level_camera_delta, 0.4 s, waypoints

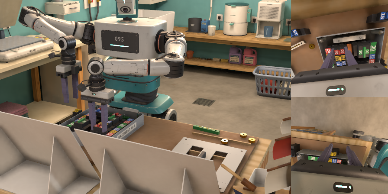R -347 637 1755, 0 100 0, 47 0 88, 58. L -192 674 1502, 0 100 0, -89 0 45, 41. Base. Camera 749, 0 34 94, 100 1 0

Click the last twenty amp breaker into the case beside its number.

R500500500 L500522500500500500490 B500500500
